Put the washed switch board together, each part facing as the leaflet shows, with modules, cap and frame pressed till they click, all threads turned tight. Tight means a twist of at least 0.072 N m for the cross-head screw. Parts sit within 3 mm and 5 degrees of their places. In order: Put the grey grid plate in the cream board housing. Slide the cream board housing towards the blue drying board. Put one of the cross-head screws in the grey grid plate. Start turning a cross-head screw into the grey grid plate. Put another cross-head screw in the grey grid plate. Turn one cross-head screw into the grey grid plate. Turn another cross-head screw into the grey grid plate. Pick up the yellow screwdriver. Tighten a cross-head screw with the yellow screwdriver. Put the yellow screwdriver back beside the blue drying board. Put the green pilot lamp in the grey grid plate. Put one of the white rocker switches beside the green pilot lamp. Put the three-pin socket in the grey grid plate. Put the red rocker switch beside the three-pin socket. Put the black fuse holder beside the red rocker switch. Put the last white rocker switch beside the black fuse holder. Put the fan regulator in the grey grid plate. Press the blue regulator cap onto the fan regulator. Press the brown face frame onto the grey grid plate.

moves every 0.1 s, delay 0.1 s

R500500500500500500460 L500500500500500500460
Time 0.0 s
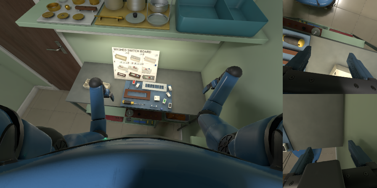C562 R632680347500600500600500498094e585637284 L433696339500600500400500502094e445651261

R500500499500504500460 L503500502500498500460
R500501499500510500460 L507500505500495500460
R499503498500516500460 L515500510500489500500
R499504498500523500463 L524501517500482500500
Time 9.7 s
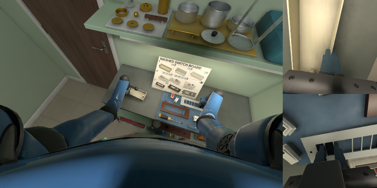C562 R632725336497600501405496532024e585640278 L471724366500600500455500411002e456639292

hold
R501493499 L501494499
R502485498 L503490498
R501472496500501499500 L515491492501498500500
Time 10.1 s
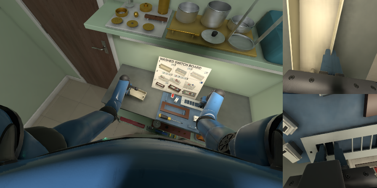C562 R632722336497600501405497532024e584641277 L471723365500600500455500411002e456640290

R499463493500499497500 L527495483500495500500
R495471485499487497500 L537498477500493500500
R491487480499474499500 L542499474500492500500
R492496493500462500500 L542499475500493500500
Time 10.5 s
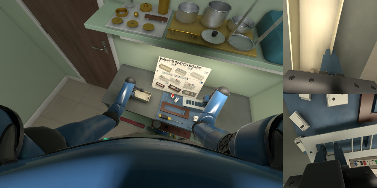C562 R631710331500600500402500519024e580644272 L484721357499600500463500407002e459643285

R494499511500453500500 L537500478500494499500
R492500518499450500500 L529502483500495499500
R488500518500450500500 L521504488500496499500
R483500514500450501500 L511506494
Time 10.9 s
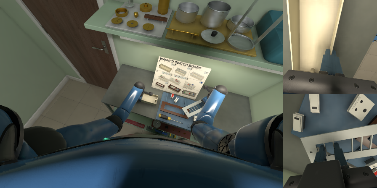C562 R627710335500600500413500450024e578645272 L499722349499600500472500404002e464644279

R479499510500449501500 L503507497
R477499506500449500500 L500503499
R475499502500450500500
R474499497500450500500
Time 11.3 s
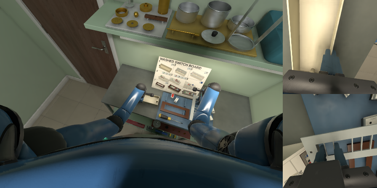C562 R618710339500600500474500403024e575645273 L501724347500600500473500404002e465644279

R474500493500450501500
R475500488500449501500
R477500484500450500500
R480500481500453500500
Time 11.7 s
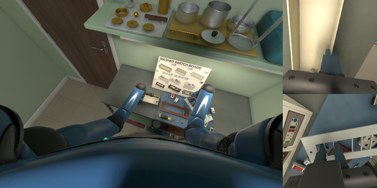C562 R606710335500600500550500413024e568648267 L501724347500600500473500404002e465644279

R484500481500457500500
R489500483500465500500
R493499486500474500500 L500500500
R496499490499481500500
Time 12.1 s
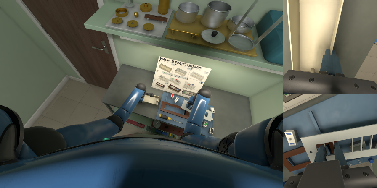C562 R600710328500600500590500456024e563651258 L501724348500600500473500404002e465644279

R498500493499487500500
R499500496500494500500
R499500498500498500500
hold
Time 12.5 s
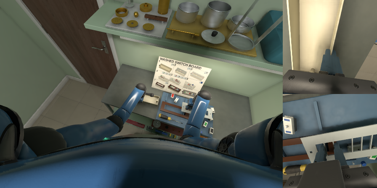C562 R599710325500600500596500472024e561651255 L501724348500600500472500404002e465644279

hold
L500500500500500500520
hold
hold
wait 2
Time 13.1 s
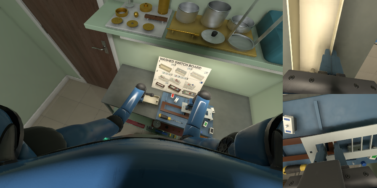C562 R599710325500600500596500472024e561651255 L501724348500600500473500404019e465644279

hold
hold
hold
L500493499
L499485500
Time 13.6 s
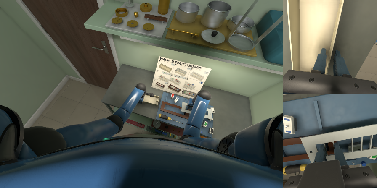C562 R599710325500600500596500472024e561651255 L501724348500600500473500404022e465644279

L497474501500499500500
R499499500 L492467502500498500500
R494499502 L474473509500494501500
R486500505 L455484516500489501500
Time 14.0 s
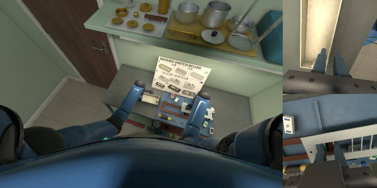C562 R599710325500600500596500472024e561651255 L498712349500600500475501403022e463645277

R476500509 L445492519499487500500
R466500512 L443496519499486500500
R457500515 L444497520500486500500
R450500518 L444496520500487500500
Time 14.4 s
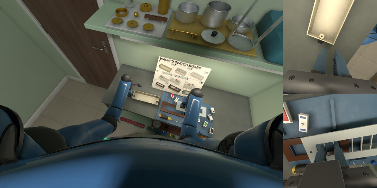C562 R587710330500600500596500472024e560651255 L474709357500600500495500400022e456646279

R447500519 L445496519500487501500
R446500519 L445496519501487501500
R446500520 L449496518501487501500
R446500520 L454496517500489501500
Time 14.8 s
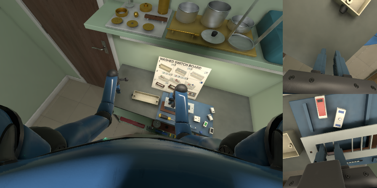C562 R563710338501600500596499472024e557651258 L449707366500600500515500401022e449643285

R445500520 L462498513500491500500
R445500520 L471498510500493500500
R446500520 L481498507500495501500
R446500520 L488498504500497501500
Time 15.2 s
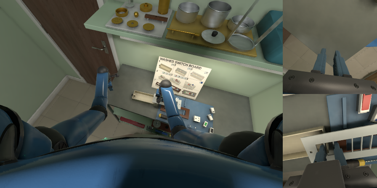C562 R539711347501600500596499472024e552649267 L434706371500600500528500404022e443640291

R446499520 L495499501
R447499519
R451499518
R456499516
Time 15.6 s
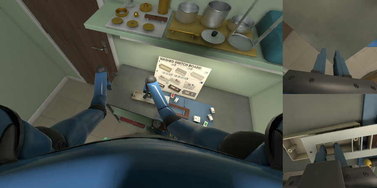C562 R515711355500600499596499472024e543644279 L432706372500600500530500405022e442639293

R466499513
R475499510
R482499507
R487499504
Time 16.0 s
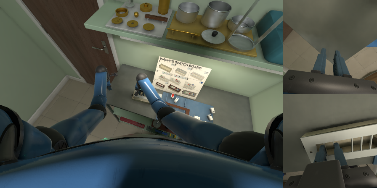C562 R500711361500600500596500472024e534636290 L432706372500600500530500405022e442639293

R493499502
hold
hold
hold
R500504497
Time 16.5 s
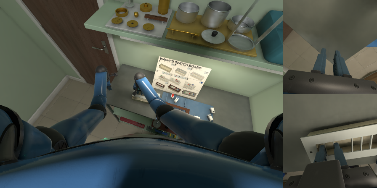C562 R498711361500600500596500472024e532635291 L432706372500600500530500405022e442639293

R499509495501499500500
R498512495
R498512496
R499510497
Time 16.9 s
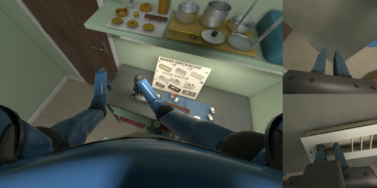C562 R498715360500600501596500473024e532636290 L432706372500600500530500405022e442639293

R500507499
R500505500
R500503500
hold
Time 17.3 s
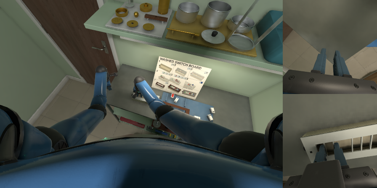C562 R497719359500600501596500473024e532635291 L432706372500600500530500405022e442639293

R500500500
hold
hold
R500500500500500500510
R500500500500500500509
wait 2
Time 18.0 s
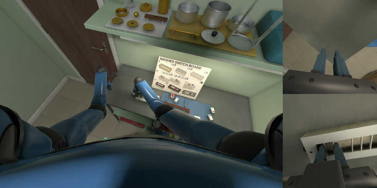C562 R497719359500600500596500473024e532635291 L432706372500600500530500405022e442639293

hold
hold
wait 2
R500493500
R502486499500499500500
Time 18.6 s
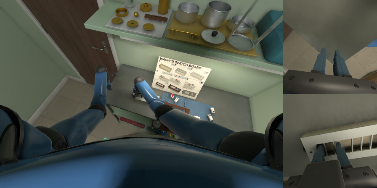C562 R497719359500600500596500473033e532635291 L432706372500600500530500405022e442639293

R511481493500495500500
R523480484500491500500
R537487475500486500500
R548496468500482500500
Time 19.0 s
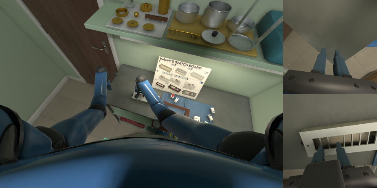C562 R503711356500600501598500480033e537640284 L432706372500600500530500405022e442639293

R552501465499480500500
R553501465499480499500 L500499500
R552501466500480499500
R552501466500479499500
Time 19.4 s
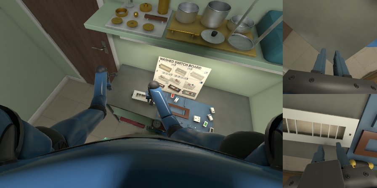C562 R524710342499600501600501509033e548649265 L432706372500600500530500405022e441639293

R552501465500479499500
R552500465500480499500
R553500465499480499500
R553501465499479499500
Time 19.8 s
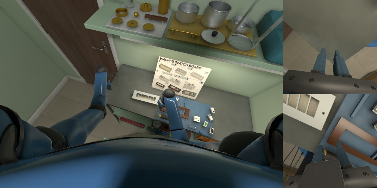C562 R550710325499600501591500542033e556652243 L432706372500600500530500405022e442639293

R552501465500479499500
R552501466500480499500
R552501466500480499500
R552500466499479499500
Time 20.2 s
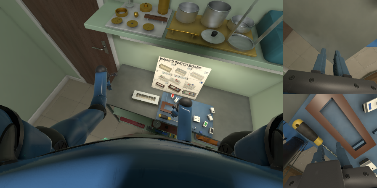C562 R570710312499600501576500565033e553652233 L432706372500600500530500405022e442639293

R549500468499480499500
R545502470500483499500
R537505475500486498500
R525507484499490498500
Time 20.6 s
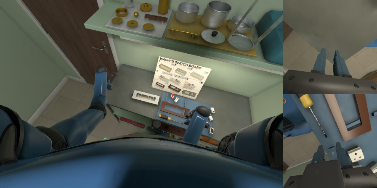C562 R591710298498600501554500584033e547651231 L432706372500600500530500405022e442639293

R511505493
R503501498
hold
R500500500500500500500
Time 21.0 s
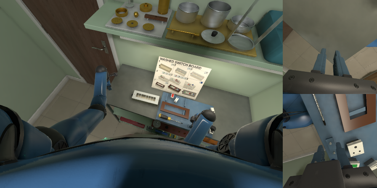C562 R598712294500600500546500589033e546651233 L432706372500600500530500405022e442639293

R501501499
R502503498499499501500
R503506498498499501500
R503506498499499501500
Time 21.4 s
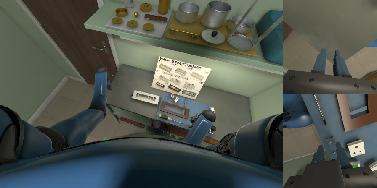C562 R598713293499600499546501589033e546651233 L432706372500600500530500405022e442639293

R502505498
R501503499
hold
hold
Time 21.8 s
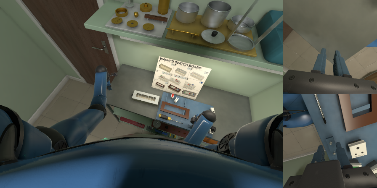C562 R599715293498600499545502589033e547651234 L432706372500600500530500405022e442639293

R500503500500500500489
R501507501
R501511501500499499500
R501514501
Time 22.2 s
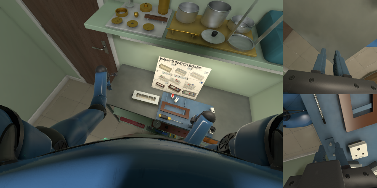C562 R599717293498600499545502589022e547651234 L432706372500600500530500405022e442639293

R500512500501500499500
R500507500
hold
hold
